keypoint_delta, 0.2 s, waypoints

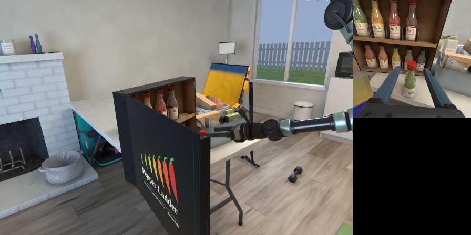R 136 357 830, -75 26 61, 64 0 77, 60. Camera 1271, -1 33 95, 100 5 0

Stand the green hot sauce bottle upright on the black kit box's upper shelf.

R467540529508502509490500488
